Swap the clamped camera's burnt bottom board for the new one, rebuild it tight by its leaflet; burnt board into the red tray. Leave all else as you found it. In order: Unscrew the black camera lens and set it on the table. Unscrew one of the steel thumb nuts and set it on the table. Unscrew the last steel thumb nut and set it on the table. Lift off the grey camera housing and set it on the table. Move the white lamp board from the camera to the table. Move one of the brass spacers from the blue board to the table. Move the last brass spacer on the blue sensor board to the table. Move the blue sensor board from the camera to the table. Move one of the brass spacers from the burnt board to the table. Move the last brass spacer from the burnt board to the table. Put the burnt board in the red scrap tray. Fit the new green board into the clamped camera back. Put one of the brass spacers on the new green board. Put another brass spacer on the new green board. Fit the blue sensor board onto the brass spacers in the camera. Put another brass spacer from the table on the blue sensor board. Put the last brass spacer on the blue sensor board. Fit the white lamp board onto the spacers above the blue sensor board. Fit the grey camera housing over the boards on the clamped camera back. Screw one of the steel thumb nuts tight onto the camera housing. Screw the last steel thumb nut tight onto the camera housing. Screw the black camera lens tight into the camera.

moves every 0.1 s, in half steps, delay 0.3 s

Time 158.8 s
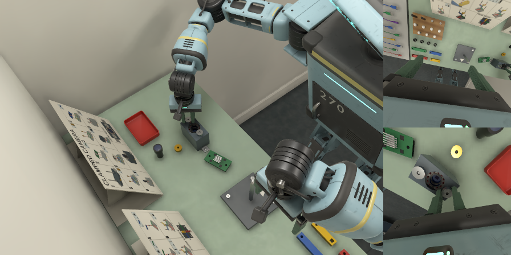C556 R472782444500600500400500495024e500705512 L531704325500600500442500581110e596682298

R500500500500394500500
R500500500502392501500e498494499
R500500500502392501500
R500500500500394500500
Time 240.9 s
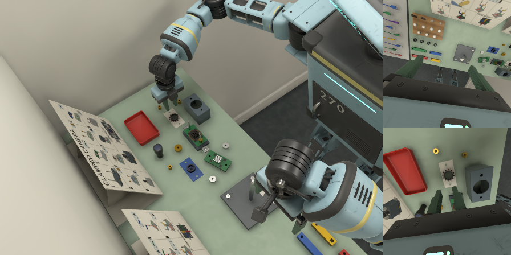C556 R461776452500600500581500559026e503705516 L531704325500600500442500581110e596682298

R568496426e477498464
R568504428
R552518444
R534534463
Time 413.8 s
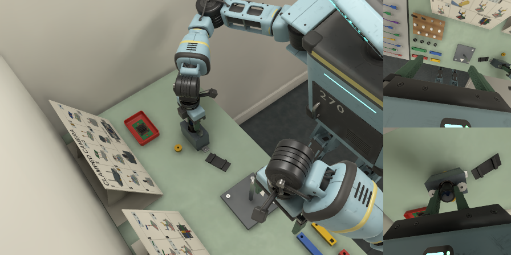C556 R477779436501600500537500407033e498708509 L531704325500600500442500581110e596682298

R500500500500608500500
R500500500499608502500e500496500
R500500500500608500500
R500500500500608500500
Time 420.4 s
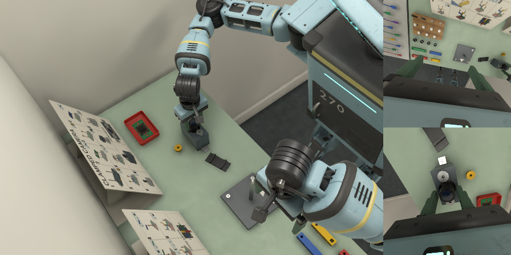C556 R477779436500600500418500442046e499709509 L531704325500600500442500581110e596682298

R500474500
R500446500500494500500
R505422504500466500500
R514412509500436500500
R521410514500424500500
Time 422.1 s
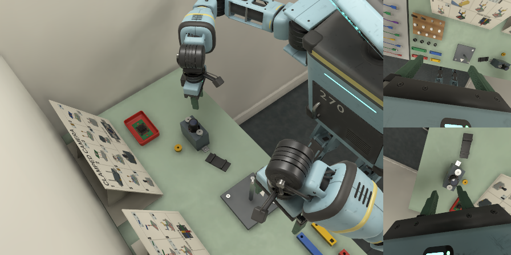C556 R483750441500600500474500403046e502701516 L531704325500600500442500581110e596682298

hold
hold
hold
hold
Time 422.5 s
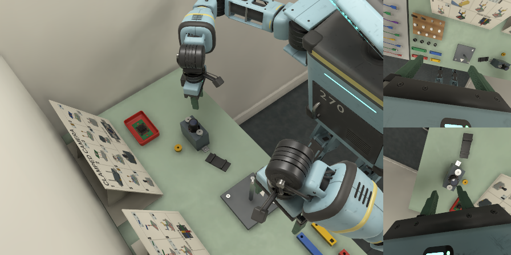C556 R483750441500600500474500403046e502701516 L531704325500600500442500581110e596682298

done
